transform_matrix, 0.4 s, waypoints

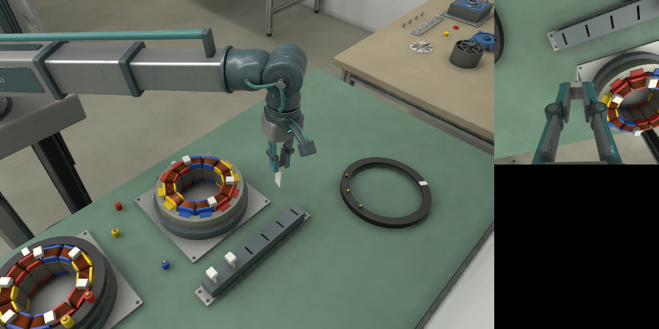R 702 416 180, 0 0 -100, -28 -96 0, 15. Base. Camera 1066 -15 767, -51 47 -73, 69 73 -1
matrix: 0.960 -0.278 0.004 0.702 -0.278 -0.960 0.000 0.416 0.004 -0.001 -1.000 0.180; gripper: 0.015
base: 0.000 0.000 0.000

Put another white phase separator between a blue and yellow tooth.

matrix: 0.691 -0.722 -0.003 0.614 -0.722 -0.691 -0.005 0.395 0.002 0.005 -1.000 0.192; gripper: 0.000
